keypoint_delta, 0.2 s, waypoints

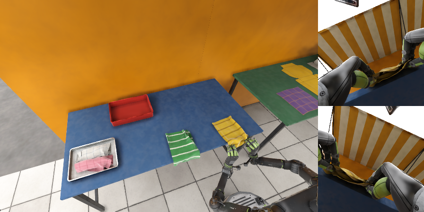R 690 1113 609, -54 -43 72, 15 -89 -43, 0, tips 15 34 123, 21 46 124, 3 44 123, -12 47 122, -28 88 110. L 567 1119 565, 3 -43 90, -13 89 43, 0, tips 16 -39 125, 22 -51 126, 6 -49 126, -12 -47 122, -28 -49 109. Base. Camera 1909, -1 74 67, 100 2 0

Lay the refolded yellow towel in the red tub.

R503477492497524509495522513t503528487i498482491m502494496r500501500l500500500 L503476493496528509496518509t504462480i496522490m499511493r500499500l500500500 B500500500
